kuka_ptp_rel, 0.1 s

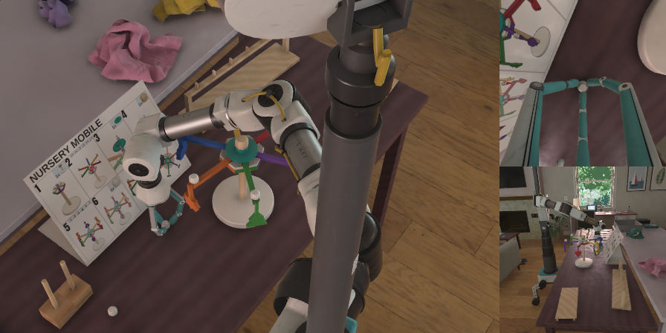R joints 81 48 -111 69 -90 65 31, 565 -345 15, -5 -7 -100, -99 14 4, 18, tips 0 -15 199, 13 8 199, -13 8 199. Torso joints 395. Base. Camera -153 409 1574, 32 -52 -79, -86 -51 -1

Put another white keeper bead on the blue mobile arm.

PTP_REL {A1 0.86, A2 0.51, A3 0.14, A4 0.93, A5 -0.05, A6 0.85, A7 0.28}
GRIP(2.7)
